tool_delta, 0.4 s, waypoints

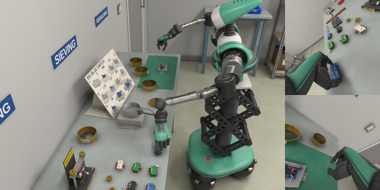R 133 825 1975, -8 99 12, -89 -12 43, 7, tips 15 32 124, 16 63 125, 6 44 74, -10 40 66, -21 39 59. L 57 937 964, 0 100 -1, -2 1 100, 31, tips 14 -13 124, 15 -75 125, 6 -43 68, -10 -40 61, -21 -40 55. Base. Camera 953, -1 54 84, 100 2 0

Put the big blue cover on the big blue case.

R500500500499499500501i500500500m500500500r500500500l500500500 L500500473500501499486t501489499i501511498m500500496r500499497l500499497 B500500500
